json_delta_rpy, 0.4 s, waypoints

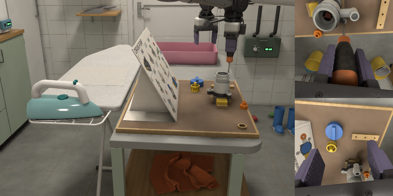R 560 -259 218, 0 0 -100, -52 -85 0, 70. L 360 -180 232, 0 0 -100, 50 -86 0, 29. Base. Camera -378 854 523, 72 -59 -38, -64 -77 -1

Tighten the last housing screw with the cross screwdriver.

{"right": {"position": {"x": 0.1, "y": 0.0, "z": -0.3}}, "left": {"position": {"x": -0.7, "y": 2.4, "z": -1.0}, "rotation": {"roll": -0.2, "pitch": 0.0, "yaw": -50.4}, "grip": 0.00}}
